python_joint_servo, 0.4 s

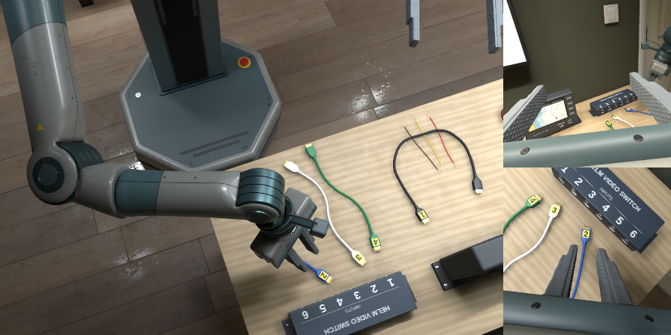R joints 67 13 -68 86 -125 80 29, 720 55 105, 33 27 -90, 60 -80 -2, 30. L joints -21 44 45 142 -100 45 -7, 484 398 338, 91 -41 -7, -42 -91 1, 128. Torso joints 665. Camera 821 -101 1049, -31 12 -94, 34 94 1
right.servo_j([1.172, 0.226, -1.193, 1.492, -2.189, 1.397, 0.501])
right.gripper.move(0.030)
left.servo_j([-0.373, 0.771, 0.778, 2.473, -1.753, 0.779, -0.119])
left.gripper.move(0.128)
torso.move(0.665)

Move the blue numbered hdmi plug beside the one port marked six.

right.servo_j([1.142, 0.141, -1.238, 1.317, -2.236, 1.321, 0.453])
left.servo_j([-0.373, 0.771, 0.778, 2.474, -1.752, 0.779, -0.119])
